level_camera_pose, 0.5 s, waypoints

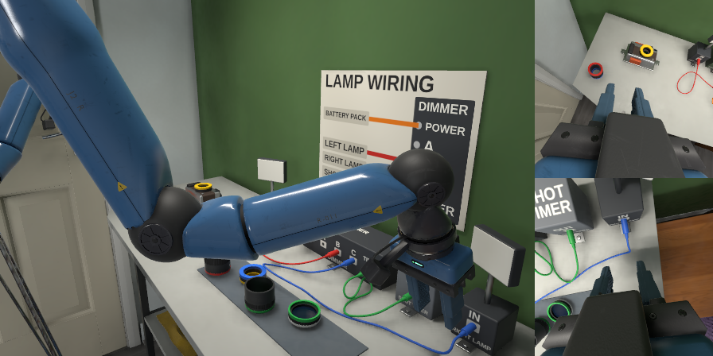R 242 348 473, 28 94 18, 56 0 -83, 40. L -474 172 1100, 53 70 48, 67 0 -74, 30. Base. Camera 448, -1 29 96, 100 2 0
R560587368528594518556500417040 L381543525553570548567500426030 B500500500

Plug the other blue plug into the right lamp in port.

R548581364532592521556500417040
